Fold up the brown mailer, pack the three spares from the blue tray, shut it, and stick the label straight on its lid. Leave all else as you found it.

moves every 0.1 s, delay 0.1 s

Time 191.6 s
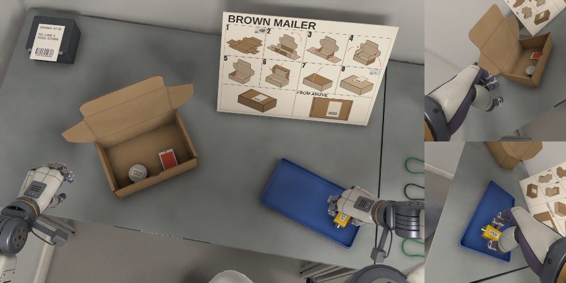C571 R582805303500600500417500557028t515525625i524568626m506569625r490540565l479539559e644692263 L412772313506598520473521406026t515474625i521433626m504433625r488432622l473430609e389742201

Ri499494499m500494498r500500497l501500497
Rt501513497m500493498r500500497
Rr500500497l501501497
Rr500500497
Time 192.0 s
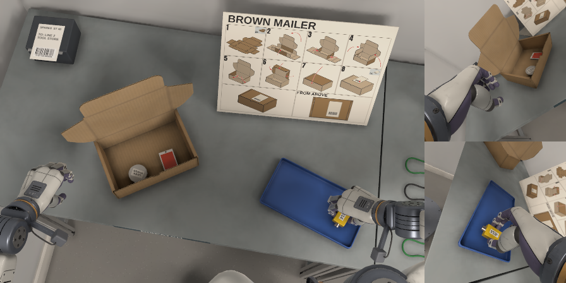C571 R582805303500600500418500557027t515526625i524569626m506569626r490540562l479539556e644692263 L412772313506598520473521406026t515474625i521433626m504433625r488432622l473430609e389742201

hold
Rr500501497l500500498
R500498500
R500492500
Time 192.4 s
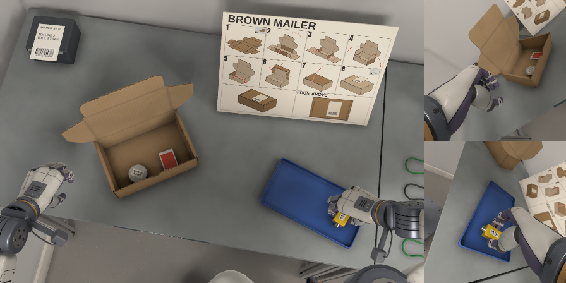C571 R582805303500600500418500557027t515526625i524569626m506569626r490541558l479540553e644692263 L412772313506598520473521406026t515474625i521433626m504433625r488432622l473430609e389742201

R500485500r499501498l500501498
R500480500
R500476500
R499473500r500502499l500501499
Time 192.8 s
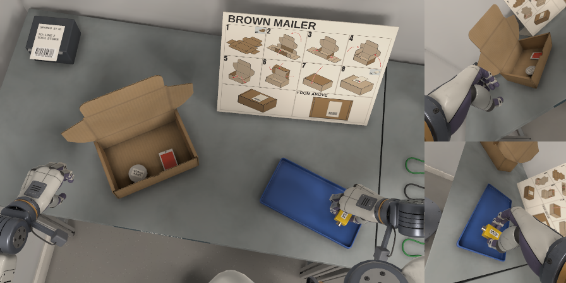C571 R582797303500600500418500557027t515526625i524569626m506569626r490542556l478541551e644685263 L412772313506598520473521406026t515474625i521433626m504433625r488432622l473430609e389742201

R499472500
R496470502500499500500
R485466506500497500500
R472465510500495500500e491475518
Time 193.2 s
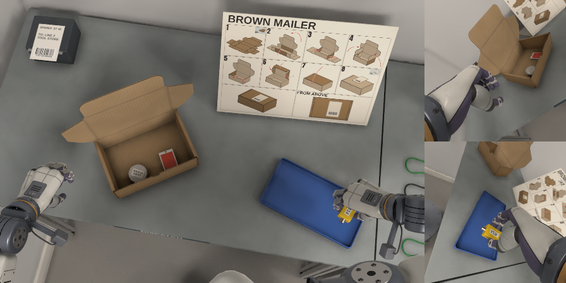C571 R580786304500600500417500555027t515526625i524569626m506569626r490543556l478542551e643673264 L412771313506598520473521406026t515474625i521433626m504433625r488432622l473430609e389742201

R457476515500493500500e493497526
R447489518500491500500e496523530
R443498520500490501500
R444499520500491501500
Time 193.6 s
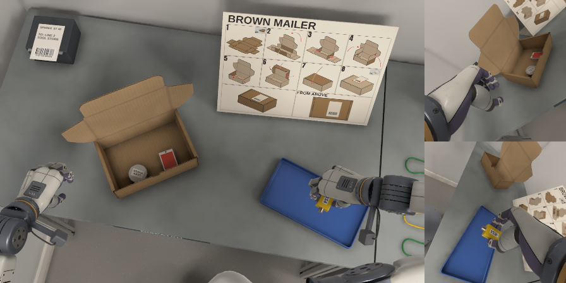C571 R561780310500600499411501545027t515526625i524569626m506569626r490543556l478542551e641679275 L412772313506598520473521406026t515474625i521433626m504433625r488432622l473430609e389742201

R445499520500491501500
R443498520501490500500
R443499520501490500500
R442499520500490500500e462576526
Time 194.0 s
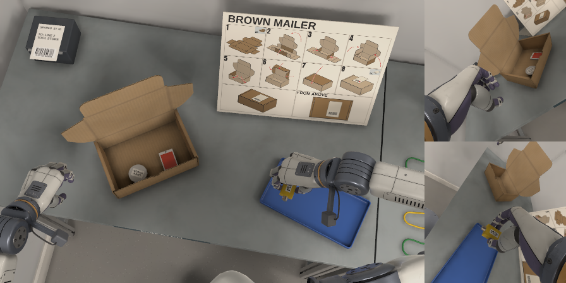C571 R539779318500600500406500533027t515526625i524569626m506569626r490543556l478542551e636713280 L412771313506598520473521406026t515474625i521433626m504433625r488432622l473430609e389742201

R442500519500490500500
R442499519500490500500
R443500518501491500500 L500500500
R444500518501491500500
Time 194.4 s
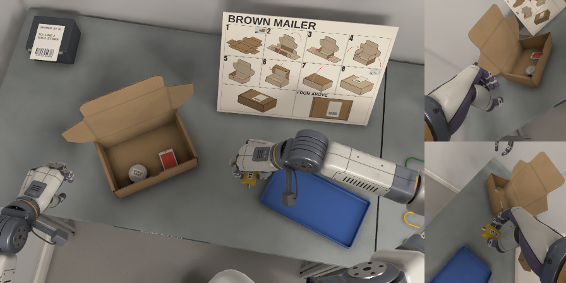C571 R516779325500600499402500520027t515526625i524569626m506569626r490543556l478542551e616735293 L412772313506598520473521406026t515474625i521433626m504433625r488432622l473430609e389742202

R443500518500491501500
R443500519500490501500
R443500519500490500500
R444500519501491500500
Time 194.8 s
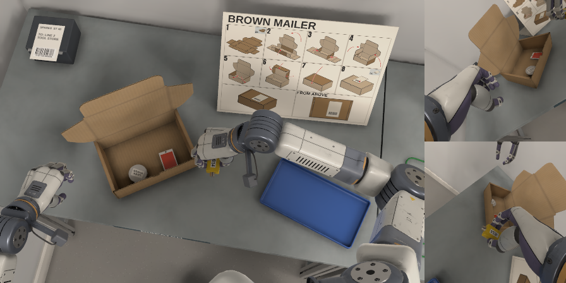C571 R494780333500600499400500507027t515526625i524569626m506569626r490543556l478542551e593743305 L412772313506598520473521406026t515474625i521433626m504433625r488432622l473430609e389742202

R444499519501491500500
R444499518500491500500
R444499518500490501500t502512497m500492497
R444502519500490501500
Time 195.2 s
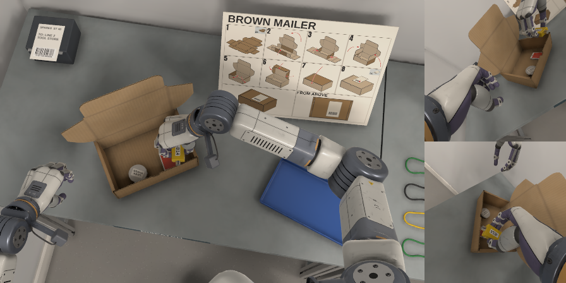C571 R471779341500600499400500494027t515526625i524569626m506568626r490543556l478542551e569742314 L412771313506598520473521406026t515474625i521433626m504433625r488432622l473430609e389742202

R448510517501491500500e444487511
R456520514501493500500e450489505
R474537509e466500496
R491549504e482511489
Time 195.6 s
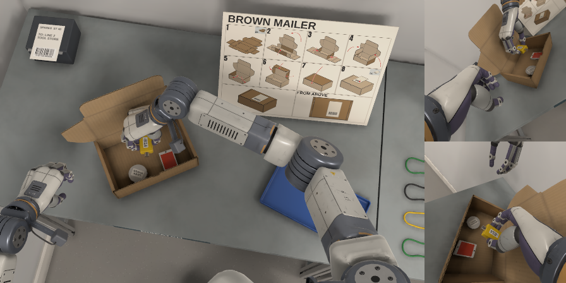C571 R453787346501600499401500483027t516526625i524569626m507568625r490543556l478542551e549739316 L412772313506598520473521406026t515474625i521433626m504433625r488432622l473430609e389742202

R501552500
R502541500
R501528500
R501517500
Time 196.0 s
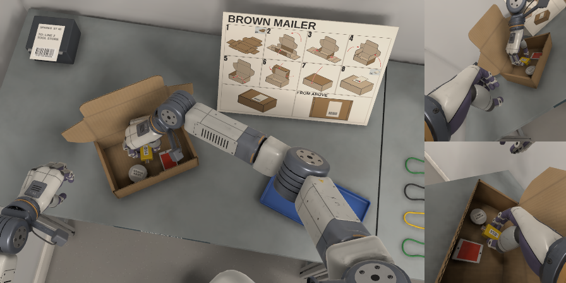C571 R454804346500600499401500484027t516526625i524569626m507568625r490543556l478542551e545743311 L412771313506598520473521406026t515474625i521433626m504433625r488432622l473430609e389742202

R500508500
hold
Rt500513497m499494498
hold
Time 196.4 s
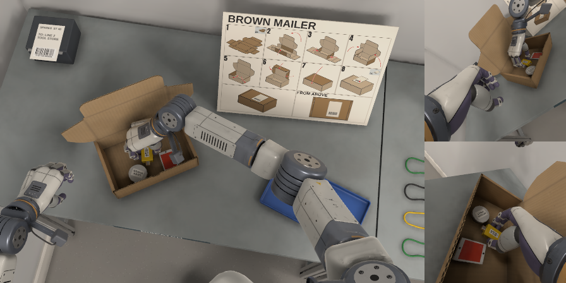C571 R454806346500600499401500484027t516526625i524568626m506568625r490543556l478542551e545744311 L412771313506598520473521406026t515474625i521433626m504433625r488432622l473430609e389742202

Rt499512497
Rt500506499i500497499m500497499
Rt501500500i500501500m501500500
Rt500498500i500503500m501502500
Rt500496500i500504500m500504500
Rt500496500i500504500m500504500
hold
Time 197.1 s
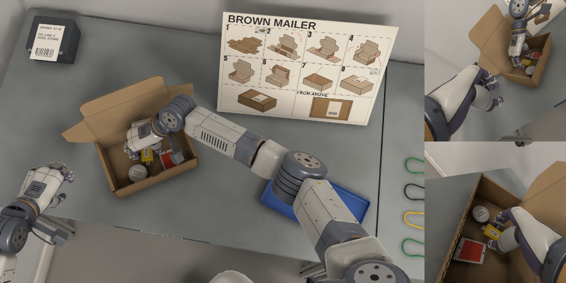C571 R454806347500600500401500484035t516522625i524573626m506572625r490543556l478542551e545744311 L412772313506598520473521406026t515474625i521433626m504433625r488432622l473430609e389742202

Rt500498500m500501500r500499501l500500501
Rr500498502l500499502
Ri500499500r500499504l500499503
Rt499500500r500497504l501498506
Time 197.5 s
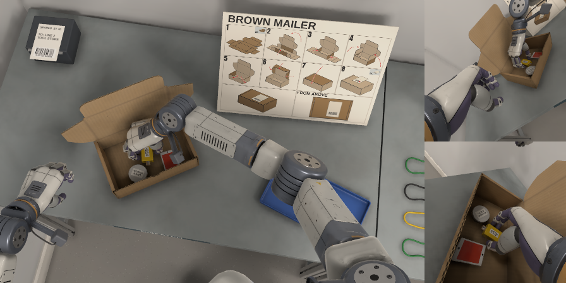C571 R454806346500600500401500484038t516520625i524574626m506573625r490542558l478541553e545744311 L412771313506598520473521406026t515474625i521433626m504433625r488432622l473430609e389742202

Rr500499506l501499504
Rl500500503
Rr500501503l500500502
R500496500r500500502
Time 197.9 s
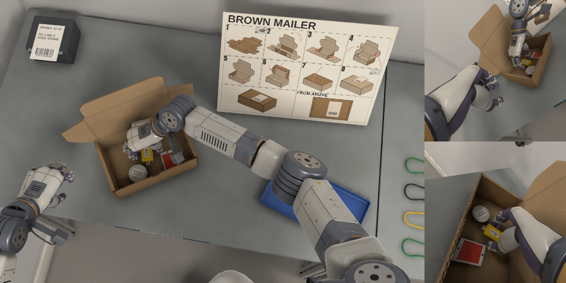C571 R454806346500600500401500484038t515520625i524573626m506573625r490540563l478540557e545744311 L412771313506598520473521406026t515474625i521433626m504433625r488432622l473430609e389742202

R500479500r500500502
R500461501l501500501
R500449501r500500501
R503450499l500499501
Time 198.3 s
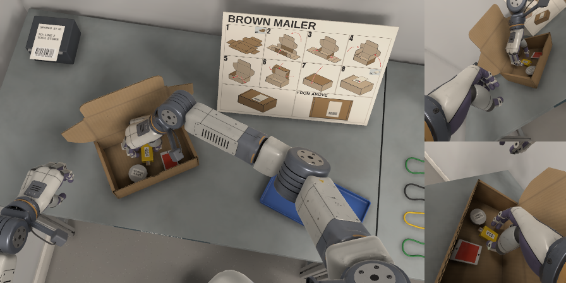C571 R454793347500600500401500484038t515520625i524573626m506573625r490540566l479540559e548741314 L412771313506598520473521406026t515474625i521433626m504433625r488432622l473430609e389742202

R508452498500504500500l500499501
R517456496499509500500e527491510
R528461494499515500500e539495507
R537468492499519500500
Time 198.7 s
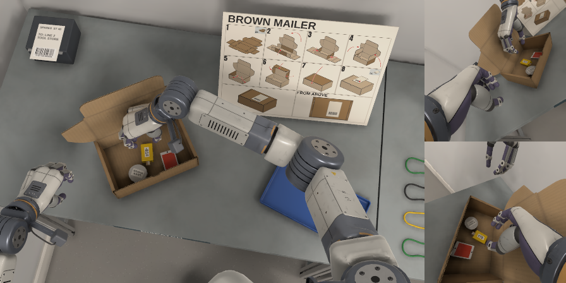C571 R460775345500600500400500495038t515520625i524573626m506573625r490540566l479539560e558737318 L412772313506598520473521406026t515474625i521433626m504433625r488432622l473430609e388742202

R540473491500521500500
R537474492500519500500
R523484494500512500500
hold
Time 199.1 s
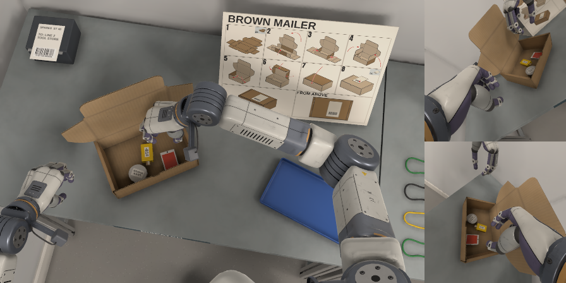C571 R473766342499600500402499518038t515520625i524573626m506573625r490540566l479539560e574738316 L412771313506598520473521406026t515474625i521433626m504433625r488432622l473430609e388743202

hold
hold
hold
hold
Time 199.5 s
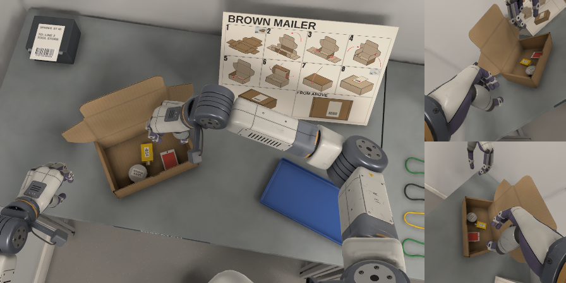C571 R474765342500600500402500520038t515520625i524573626m506573625r490540566l479539560e574738316 L412772313506598520473521406026t515474625i521433626m504433625r488432622l473430609e388743202

hold
R500500499
hold
hold
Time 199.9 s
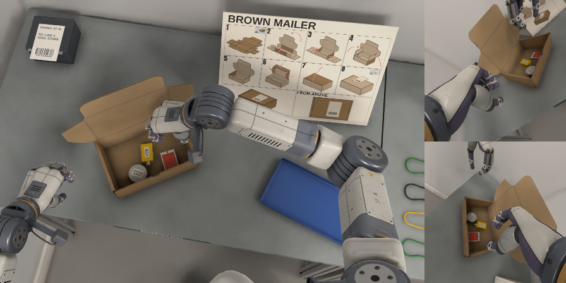C571 R474765342500600500402500520038t515520625i524573626m506573625r490540566l479539560e574738316 L412772313506598520473521406026t515474625i521433626m504433625r488432622l473430609e388743202

hold
Lt500493500i500492500m500491500r500508500l500509500
Li500486501m500489501r499507501l500511499
Li500485501m500488501r499507501l500511499
Li500485500m500487501r500507500l502510498
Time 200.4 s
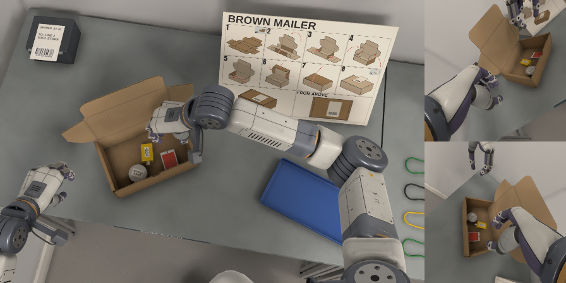C571 R474765342500600500402500520038t515520625i524573626m506573625r490540566l479539560e574738316 L412771313506598520473521406032t515468625i521420627m504422626r487439623l473441608e388743202

Li500485499m500488500
Li500489499m500489499
Lm500490499
Lm500494499
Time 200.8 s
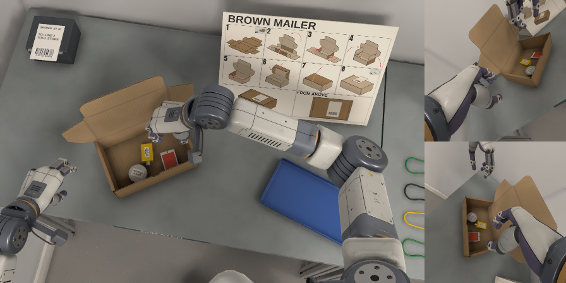C571 R474765342500600500402500520038t515520625i524573626m506573625r490540566l479539560e574738316 L412771313506598520473521406045t515467625i521405626m504409626r487445622l474448607e388743202

hold
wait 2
Rt500497500i500505501m500502500r500500501
Rt500487501i499515501m499510501r500498512l501499504
Rt500476500i498525500m499522501r498512541l501500525
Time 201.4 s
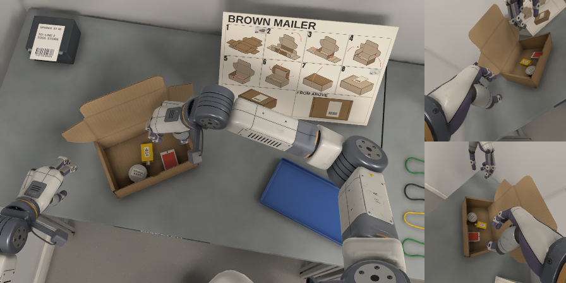C571 R474765342500600500402500520042t515519625i524576627m506574625r490540567l479539560e574738316 L412771313506598520473521406048t515467625i521405626m504404625r487445622l475448607e388743202

Rt500474498i497525498m498527500r497539553l497524545
Rt500480497i498514498m498522499r497564538l491558539
Ri499507498r500547515l492562515
Rt500496499i500503499r501524500l496536497
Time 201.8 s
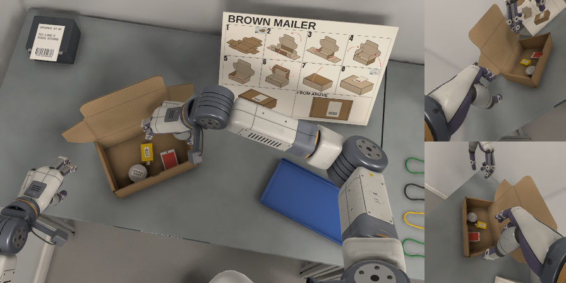C571 R474765342500600500402500520096t515488623i521604625m504605626r487595624l472590609e574738316 L412771313506598520473521406048t515467625i521405626m504404625r487445622l475448607e388743202

Rr500512498l500515493
hold
Rt499503500i500502499m500496500r499498500l500496502
Rt497510502i500502499m500494501r499494501l498495503
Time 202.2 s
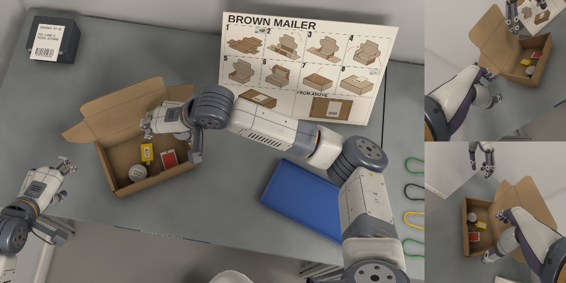C571 R474765342500600500402500520096t515489623i521606624m504605626r487605622l472600604e574738316 L412771313506598520473521406048t515467625i521405626m504404625r487445622l475448607e388743202

Rt496513502r497494501l499495502
Rt496511502m500496500r498494501l499495502
Rt499511501i500502499r498494501l499495502
Rt500511501r498494501l499495502
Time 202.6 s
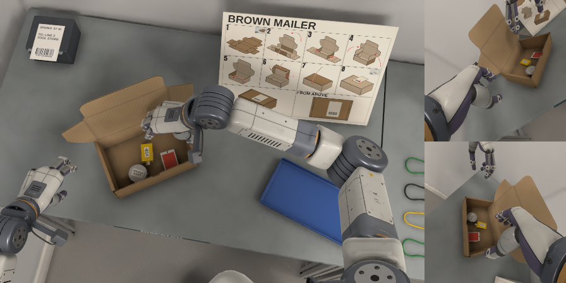C571 R474765342500600500402500520083t510503625i521604625m504599626r485596623l470593608e574738316 L412771313506598520473521406048t515467625i521405626m504404625r487445622l475448607e388743202

Rt501511501m500498499r498494501l499495502
Rt501510500i500503499r499494500l499495502
Rt502510500i500503499r500494500l499495501
Rt502510500m500499500r501494500l499495501
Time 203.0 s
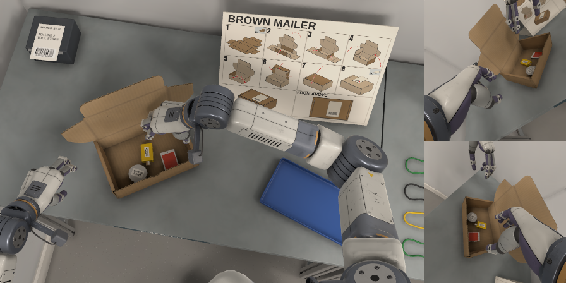C571 R474765342500600500402500520068t512516626i521603625m504597625r483588624l469586610e574738316 L412771313506598520473521406048t515467625i521405626m504404625r487445622l475448607e388743202

Rt502510500r501494500l499495501
Rt502509499r501494500l500495501
Rr500495500l500495501
Rt501504499r500496500l500495501
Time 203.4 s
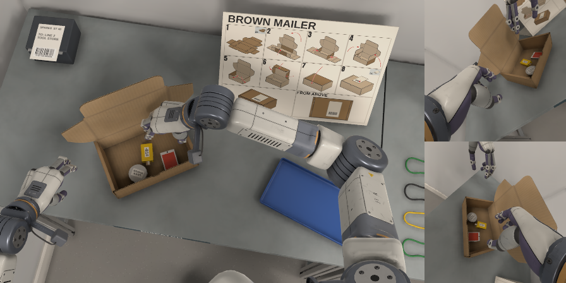C571 R474765342500600500402500520057t514527625i521603625m504596625r484581624l468580611e574738316 L412771313506598520473521406048t515467625i521405626m504404625r487445622l475448607e388743202

R504495506496505501500t500504499r500496500l500495501 L499492507497497495500
R509488515491515504500t500504499r501496500l500495501 L498477521491492487500
R514481524486523507500t500504499r501496500l500495500 L497465533487488481500
R517480527485526508500t501503499r501496500l500495500 L497461537485487478500
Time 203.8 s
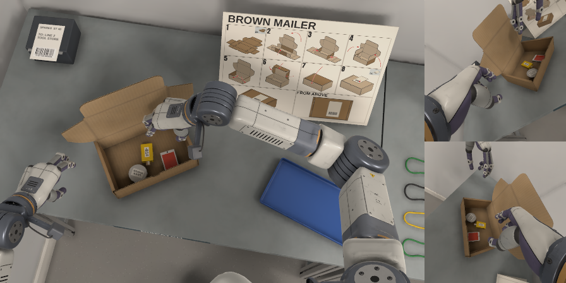C571 R476762345496600493405498532053t515531624i521603625m504596625r484577624l468574613e576738316 L412766318516598514482517403048t515467625i521405626m504404625r487445622l475448607e388743213

R517480527484526507500r500496500l500495500 L498462536485486478500
R517480525484525507500r500496500l500495500 L499462535486486479500
R516479524485526507500r501496500l501495500 L505469537488489482500
R517479525485526508500r501496500l502495500 L514478540492492487500
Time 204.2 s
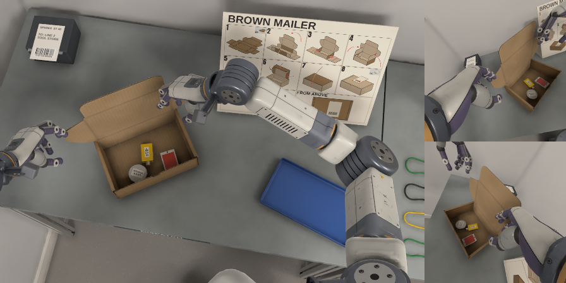C571 R483753356477594474425501567051t515534623i521603625m504596625r485571624l468567612e580737316 L413749334545589499504497400048t515467625i521405626m504404625r487445622l475448607e388740235

R508481527486524507500r501496500 L524488542495496493500
R493486530488519506500r500496500 L530495541498498498500
R473491529492513504500r500496499 L526499532
R459496526r501495499 L513501516
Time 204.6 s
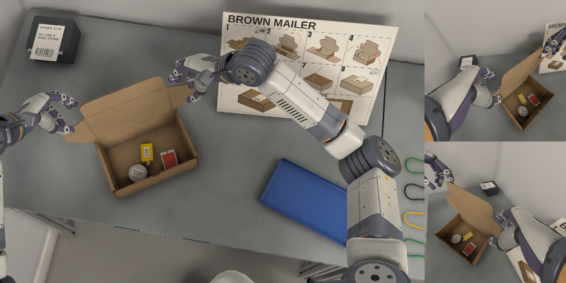C571 R482747365462586467445507583051t515534623i521603625m504596625r486566624l470563612e575735318 L423746348551586496507492401048t515467625i521405626m504404625r487445622l475448607e395739252

R462499519500502500500r501496499l500501500
R478500509i500502499r501496500 L498500499
Rr500496499
Rr500496499
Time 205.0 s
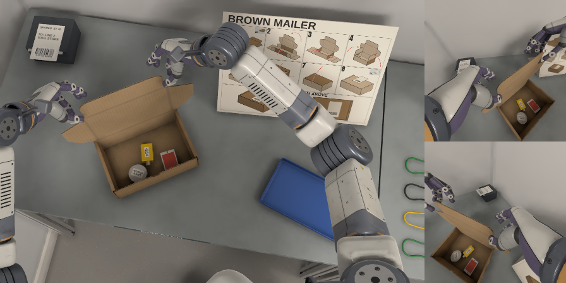C571 R470746372461586467447508585050t515534623i521602625m504596625r487560623l470564612e565733321 L424746350551586497508492401048t515467625i521405626m504404625r487445622l475448607e396739253

Ri500503499r500496499
Ri500503499r501497499
Rr501497499
R498500499 L498501500
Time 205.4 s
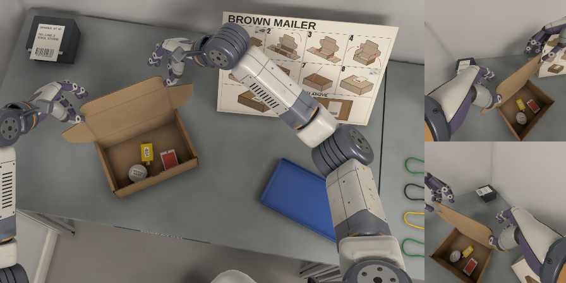C571 R471746372460586467448508585050t516534623i521602625m504596625r487556622l470564612e565733321 L424746350550586497508492401048t515467625i521405626m504404625r487445622l475448607e396739253

R498500500r500499500 L498501500
hold
hold
hold
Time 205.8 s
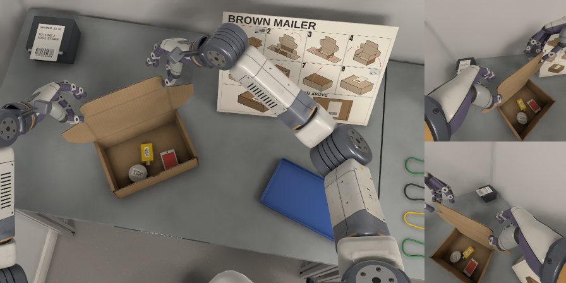C571 R470746372460586467447508585050t516534623i521602625m504596625r488555621l470564612e565733321 L424746350550586497508492401048t515467625i521405626m504404625r487445622l475448607e396739253

Rl501502500
Rl500499500
Rl500499500
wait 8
R501500500
hold
R501500500
